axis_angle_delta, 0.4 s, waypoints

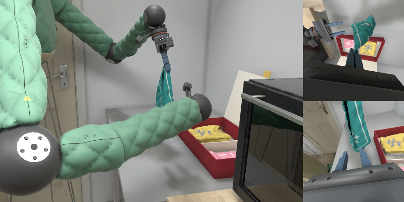R 560 -188 190, -4 91 -41, 100 4 0, 35. L 587 -81 353, 19 -29 -94, 34 91 -21, 2. Base. Camera 199 -1071 506, 30 92 -26, 95 -31 1

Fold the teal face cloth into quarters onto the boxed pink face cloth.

right position: 0.0 2.6 -1.0; rotation: 0.80 -0.06 0.60 0.2
left position: 0.0 0.0 0.0; rotation: 0.01 -0.33 -0.95 0.1; gripper: 0.3
base: 0.0 0.0 0.0
